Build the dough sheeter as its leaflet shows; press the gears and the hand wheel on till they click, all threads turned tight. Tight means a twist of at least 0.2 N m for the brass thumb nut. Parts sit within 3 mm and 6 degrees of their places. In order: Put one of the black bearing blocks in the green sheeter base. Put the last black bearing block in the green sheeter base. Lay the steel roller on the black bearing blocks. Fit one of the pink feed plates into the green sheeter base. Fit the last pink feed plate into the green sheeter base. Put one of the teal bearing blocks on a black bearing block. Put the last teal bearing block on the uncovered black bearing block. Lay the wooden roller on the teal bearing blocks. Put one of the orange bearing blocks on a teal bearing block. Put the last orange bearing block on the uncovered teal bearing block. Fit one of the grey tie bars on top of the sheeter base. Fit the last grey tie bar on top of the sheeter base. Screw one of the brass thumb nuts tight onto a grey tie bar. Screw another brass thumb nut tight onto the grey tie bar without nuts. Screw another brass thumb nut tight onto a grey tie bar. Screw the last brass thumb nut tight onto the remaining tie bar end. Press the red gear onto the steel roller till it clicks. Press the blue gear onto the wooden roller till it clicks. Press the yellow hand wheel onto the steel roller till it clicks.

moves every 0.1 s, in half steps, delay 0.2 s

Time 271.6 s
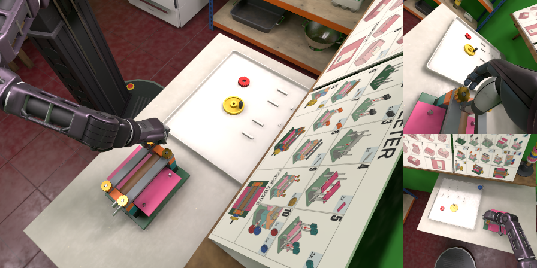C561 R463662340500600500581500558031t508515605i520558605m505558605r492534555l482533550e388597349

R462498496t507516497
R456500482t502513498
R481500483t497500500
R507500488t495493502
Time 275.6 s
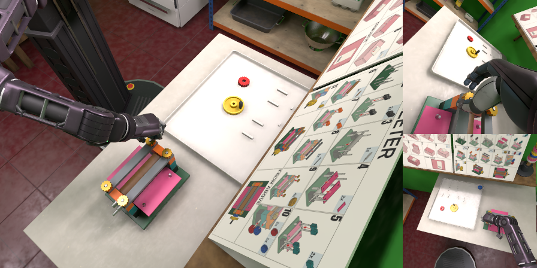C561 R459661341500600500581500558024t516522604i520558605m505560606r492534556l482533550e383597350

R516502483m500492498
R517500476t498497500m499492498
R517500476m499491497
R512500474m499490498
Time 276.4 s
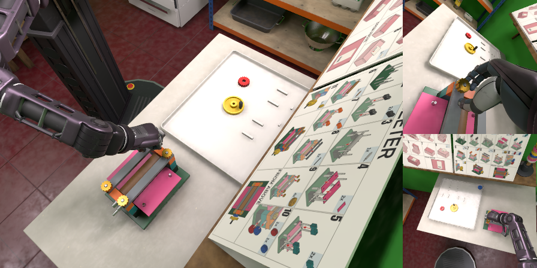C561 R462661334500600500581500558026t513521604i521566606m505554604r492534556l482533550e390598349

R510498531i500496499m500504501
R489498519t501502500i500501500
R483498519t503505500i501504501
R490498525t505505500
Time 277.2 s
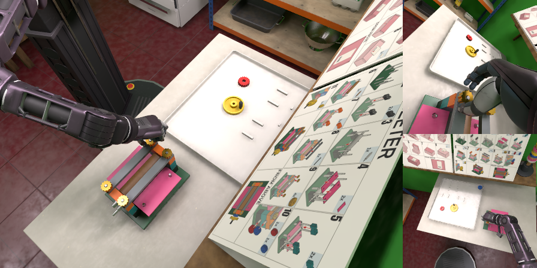C561 R462661342500600500581500558032t513514605i520559605m505559605r492534556l482533550e387597349

R481500485t499502500
R507500488t497497500
R516502483m500492499
R516500483m500492499
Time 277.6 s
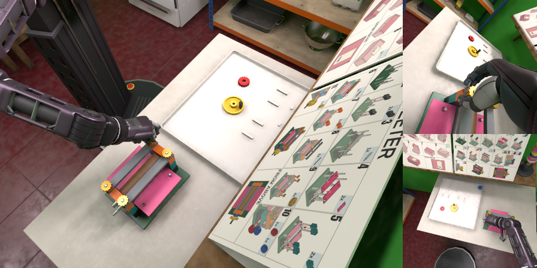C561 R458661340500600500581500559025t515524604i520559605m506564606r492534556l482533550e384597350

R518500496t499498500m499490498
R516498506m499491498
Ri499498500m499492498
hold
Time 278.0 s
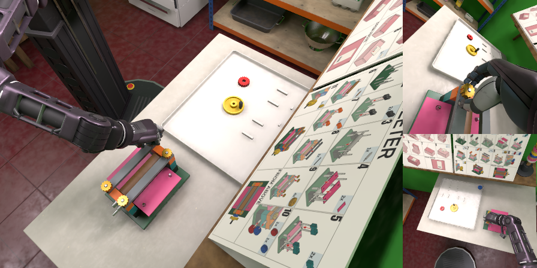C561 R461661338500600500581500558026t513520604i521560605m506559606r492534556l482533550e388597349

Rm500497499
Rm500498499
Rt500504501i500494500
R501500502t500504500m501500500
Rt500502500
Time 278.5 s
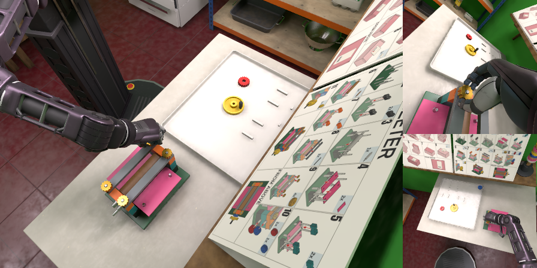C561 R462661338500600500581500558025t513520604i520558606m505556605r492534556l482533550e388597349

Rt501514496i499493498m500493498r500500499l500500499
R499500503500502500500t503526490i498488495m499488495r500500497l500500498
R499500503500516500500t503531487i498486494m499486494l501500498
R501500502500530500500t503529488l501500498
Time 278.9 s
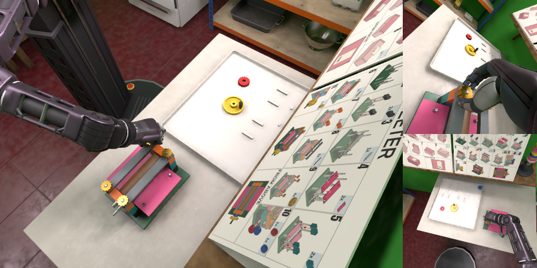C561 R462661338500600500582500558020t513522604i520555606m505555605r492534554l482533549e388597349

R501500502500538500500t503529488i498484495m499485494r500500498l501500498
R501498502500542500500r500500498
R501498502500542500500t506529488i497485495r500500498l500500498
R501500502500542500500
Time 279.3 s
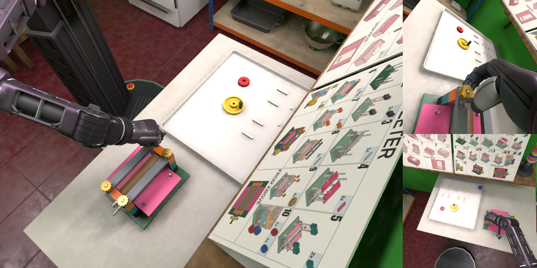C561 R462661338500600500593500537017t510524604i522554605m504554605r492534552l483533547e383596350

R501500502500542500500r500500498l500500498
R503500501500542500500t508533484i496483493m501484492r500500498
R503500501500540500500t509536482i496482492m501482491r500500498l500501498
R501500502500540500500t510539478i496480491m500481490r500501498
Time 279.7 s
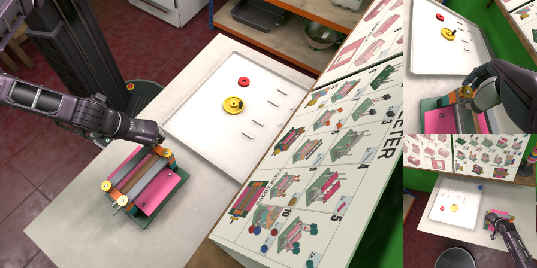C561 R462661338500600500600500509017t509523604i521553605m504554605r492534549l482533545e379595351

R501498502500542500500t511539479
R501498502500542500500t512536482i494483493m496481491l500501499
R502498504500542500500t513532485i491486494m496483492r499501499
R502498504500542500500t514528487i492488495m495485493
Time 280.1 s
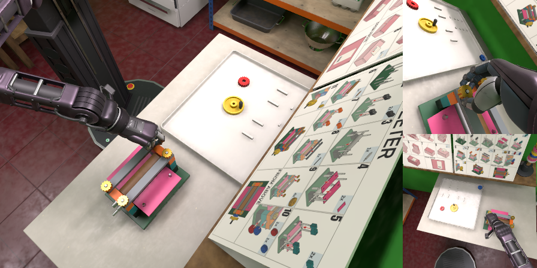C561 R462662338500600500598500481015t507524603i526550604m509555605r492535548l482534543e377594352

R501500502500542500500t516523491i495490496m495488494l500501499
R500500500501542502500t516522492i496490497m497488495r500501499
R500500500501542502500t515525490i496489496m499487494
R500500500500544500500t512532486i496485494m500484493r500501500
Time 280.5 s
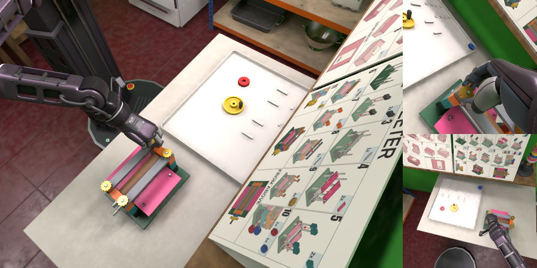C561 R462661339500600501588501452019t512523604i521553605m505555605r491536547l482535542e378594351

R499500498498544501500t505536481i497482492m500481490l500500501
R494500496500544500500t495528483i498483492
R490498503501544502500t494514492i498483493m498482492
R490496507501540502500t489479510i501504502m498502502r500498509l501497507
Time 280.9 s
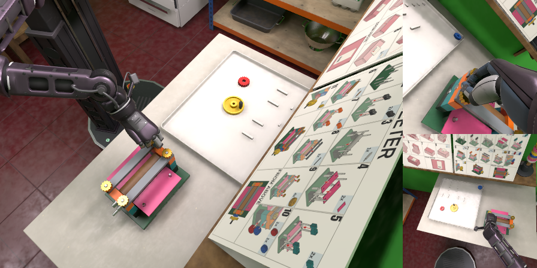C561 R463662338500600501573500431000t525547594i518548603m508549603r491536547l481535543e381595351

R490498507501526502500t489480510i500504502m499502503
Rt489481508m500504502r500498507
Rt487480508m500501501r500500502
R488502503t485477507
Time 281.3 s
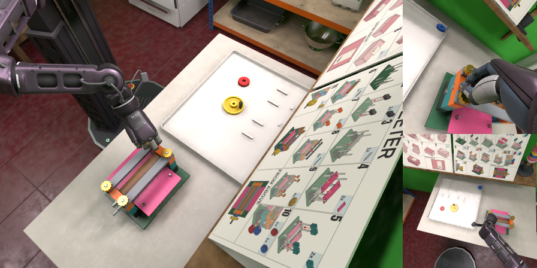C561 R463661338501600501558500419000t525543598i520551605m505553606r492534555l482532549e384596350

Rt483474507m500499499
Rt480472506m500499499
R485504505499500503500t478470505
Rt478467505
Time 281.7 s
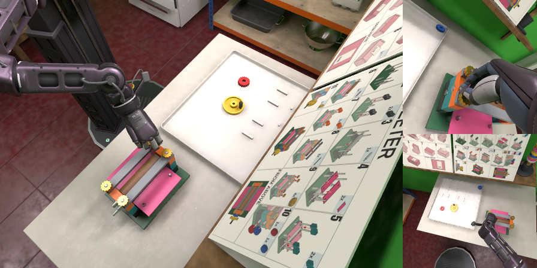C561 R464661338501600501558500419000t523541600i520551605m505552606r492534555l482532550e384596350

R495498503500500500500t476465503
Rt474465502
Rt475468499
Rt481479497
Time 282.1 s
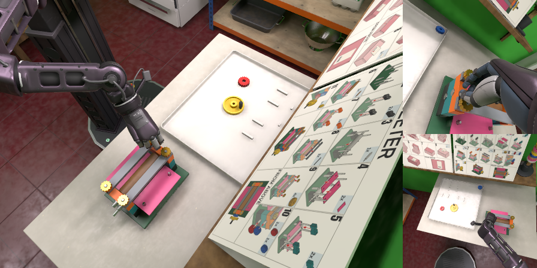C561 R465660338502600500558499418016t511523605i520551605m505552605r492534555l482532550e385596350

R493502503t486484497i500501500
R493494503t487486497m501503501
R490480503t489488498m501504502
R490472503t490490498m501504502
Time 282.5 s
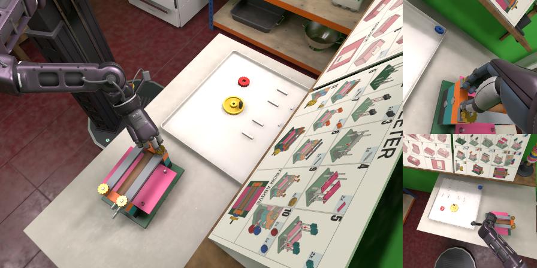C561 R465660338502600500558499418020t507518605i520551605m505549604r492534555l482532550e384596350

Rt493498498m500501500
R499494503t509514501
Rt514517501m500499499
Rt512515501
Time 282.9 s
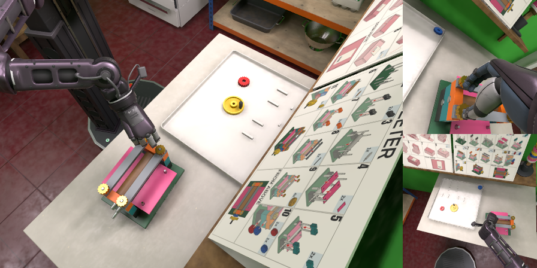C561 R463656338501600500558500418025t503515605i520552605m505552605r492534555l482532550e383596350

hold
Rt503504499
R502500504
hold
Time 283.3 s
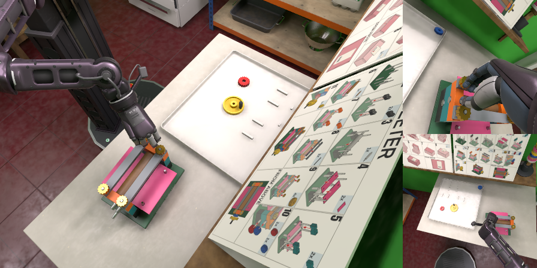C561 R463656338501600500558500419013t512526605i520552605m506552605r492534555l482532550e383596350

R502500504
hold
hold
R497500504500484500500t500494500i500506500m500506500
R495500503500470500500t500489500i500511500m500511500
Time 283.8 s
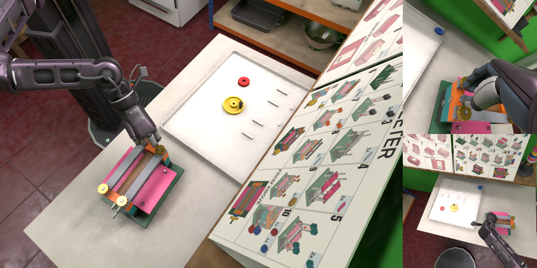C561 R464657338501600501559500419013t513527604i520552605m506552605r492534555l482532550e383596350

R490498503500462500500
R491498504500462500500
R491500504500462500500
R493502503500462500500
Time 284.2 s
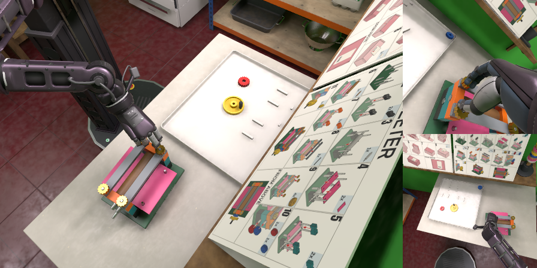C561 R462657338501600501575500434033t512517604i520562605m506562605r492534555l482532550e379594351

R493500503500462500500
R491500504500462500500
R491500504498460501500
R493500503498462501500
